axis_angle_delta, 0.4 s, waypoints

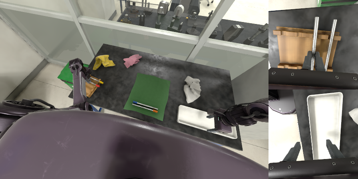R 329 -387 934, 0 0 -100, 100 -4 0, 71. L 459 501 841, 0 0 -100, 98 -19 0, 9. Base. Head 15 62. Camera 118 17 1557, 45 12 -88, 26 -97 0

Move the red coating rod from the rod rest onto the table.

right position: 0.0 0.0 0.0
left position: -0.2 -0.7 2.6; rotation: -0.52 -0.82 0.23 0.5; gripper: 0.6
base: 0.0 0.0 0.0
